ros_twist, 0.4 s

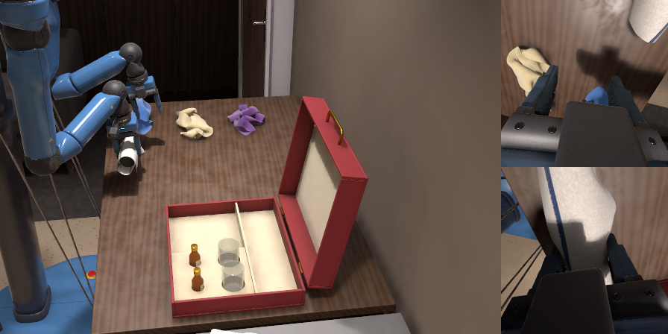R 285 7 99, 10 0 -99, 99 -1 10, 56. L 353 214 143, 20 0 -98, -98 1 -20, 70. Base. Camera 431 -1816 1172, 12 84 -53, 99 -13 1

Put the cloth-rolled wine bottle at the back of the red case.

right_twist: {linear: {x: 0.020, y: -0.014, z: 0.001}, angular: {x: 0.00, y: 0.00, z: 0.00}}
right_gripper: {position: 0.046}
left_twist: {linear: {x: 0.000, y: 0.000, z: 0.000}, angular: {x: 0.00, y: 0.00, z: 0.00}}
left_gripper: {position: 0.070}
cmd_vel: {linear: {x: 0.000, y: 0.000}, angular: {z: 0.000}}
